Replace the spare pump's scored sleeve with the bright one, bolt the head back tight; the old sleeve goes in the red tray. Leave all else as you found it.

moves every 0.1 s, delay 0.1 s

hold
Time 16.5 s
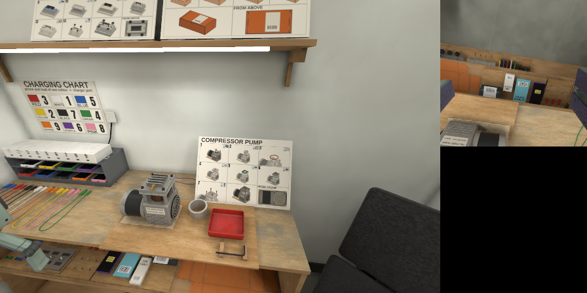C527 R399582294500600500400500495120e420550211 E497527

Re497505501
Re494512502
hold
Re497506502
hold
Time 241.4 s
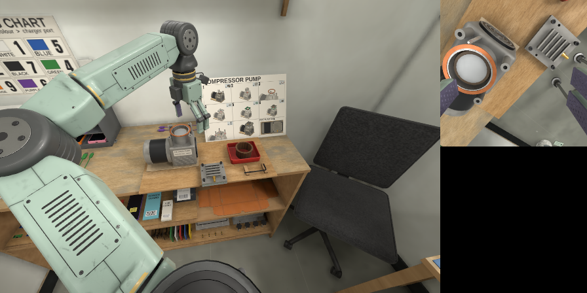C543 R474581370499600501584501445114e426539295 E489542

R529510478499458499500e499500499
R525515482499465499500e498506502
R518518486500474499500e496512504
R513526490500481499500e494515504
R509535493500487499500e495514503
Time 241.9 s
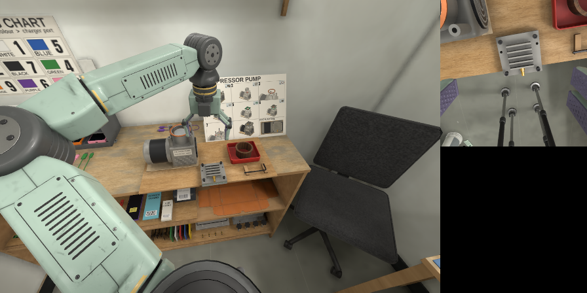C543 R488590360500600501600500509114e425543296 E489542

R505542496499492500500e495515503
R502547498
R500548500
R500548500
R500543500
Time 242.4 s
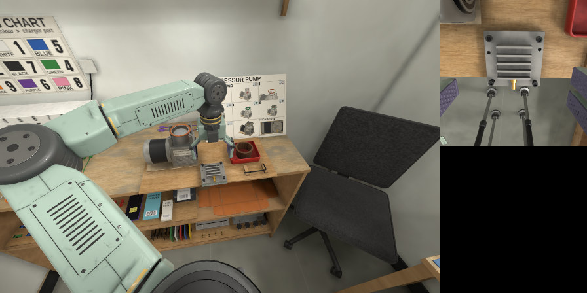C543 R489615359500600499599501516114e422553298 E489542

R500532500
R500521500
R500510500501500500500
hold
R500501500
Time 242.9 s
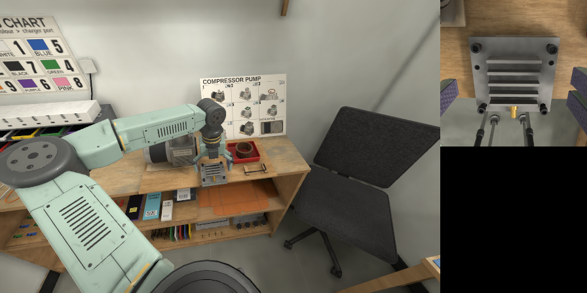C543 R489625359500600500599500516114e421557299 E489542

R500500500
hold
hold
R500508500
R500516500
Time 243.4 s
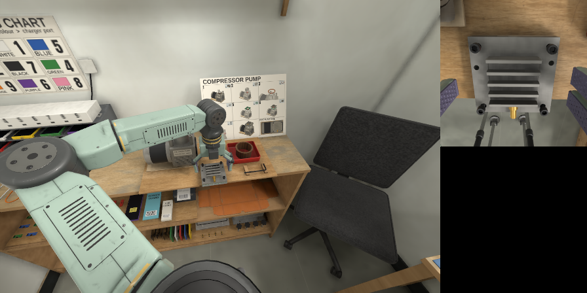C543 R489626359500600500599500516114e421557299 E489542

R500519500
R500516500
R500510499
R500504499
hold
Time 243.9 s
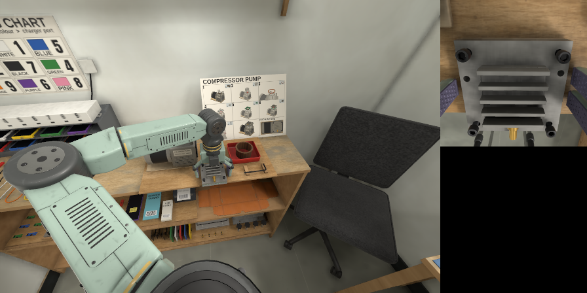C543 R489633358500600500599500516114e421561300 E489542

R500500501500500499460
R500500500500500499460
R500500500500500500460
R500499500500500500460
R500500500500500500460
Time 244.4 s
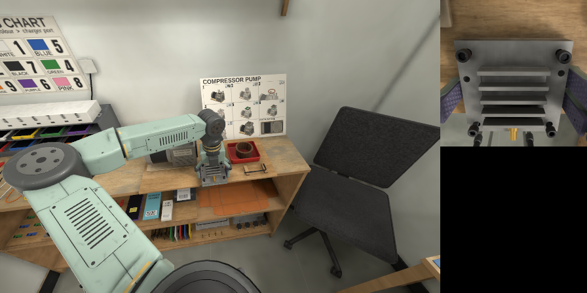C543 R489633358500600500599500516096e421561300 E489542

R500500500500500500490
R500500500500500500490
R500498500500500500490
R500496500
R500493500
R500491500
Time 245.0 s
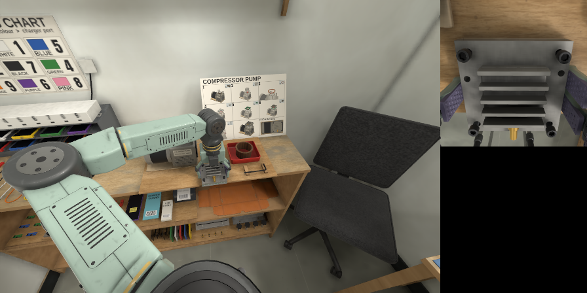C543 R489632358500600500599500516096e421560300 E489542

R500488500
R500485500
R500488500
hold
hold
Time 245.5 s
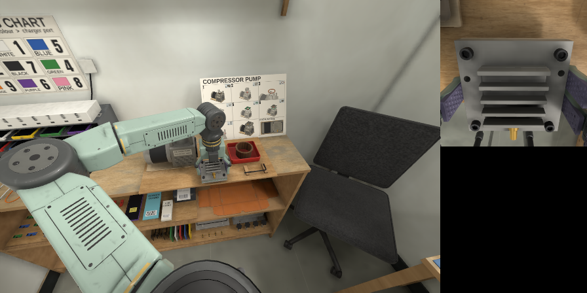C543 R489627358500600500599500516096e421558299 E489542

hold
R500484500
R500468500
R500450500e503481495
R500441500
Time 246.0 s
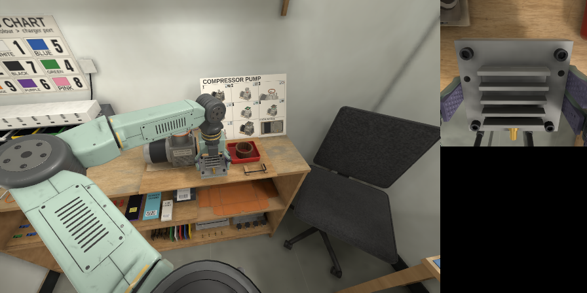C543 R489616358500600500599500516096e422553298 E489542

R499435501
R497436502
R487442510
R475450519
R462469529
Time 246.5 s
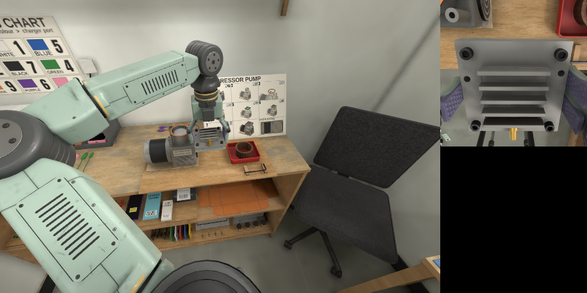C543 R483584363500600500599500516096e425541295 E489542

R453486536
R451499538
R453504537501501501500
R466508526
R479511515
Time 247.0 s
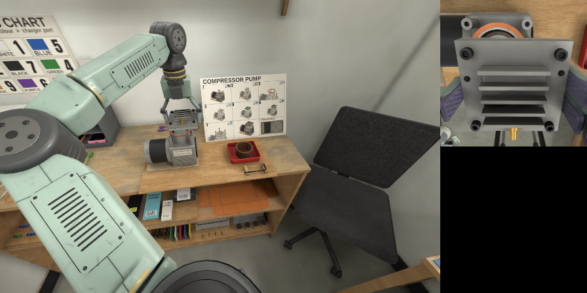C543 R460583380501600499599499515096e427544299 E489542

R490508508
R496503503
hold
hold
R500504500
